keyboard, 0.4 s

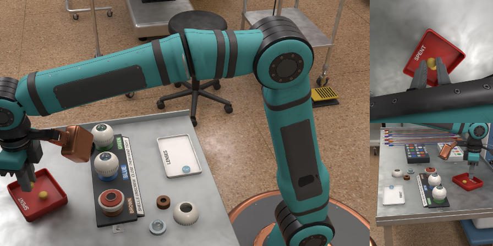R -348 744 695, 0 100 0, 9 0 100, 19. Camera 1655, 1 63 78, 100 -1 0

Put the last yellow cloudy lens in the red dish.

> f14 s1 x3
